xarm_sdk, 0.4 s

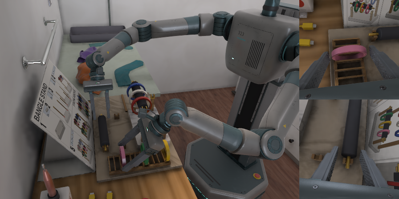R 811 -184 48, 18 57 -80, 95 -31 0, 51. L 833 88 65, 55 -32 -77, -31 -94 17, 93. Base. Camera 1072 590 682, -46 -69 -56, -85 53 4
right.set_servo_cartesian([810.5, -183.8, 48.3, -179.7, -36.9, 71.8])
right.set_gripper_position(336)
left.set_servo_cartesian([833.2, 87.8, 65.1, 167.4, -38.0, -10.4])
left.set_gripper_position(618)
base.move(0.0, 0.0, 0.0)

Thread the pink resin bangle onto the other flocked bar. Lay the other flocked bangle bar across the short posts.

right.set_servo_cartesian([812.6, -177.9, 40.6, -180.0, -36.9, 71.9])
left.set_servo_cartesian([837.6, 85.8, 59.8, 167.0, -38.2, -10.1])
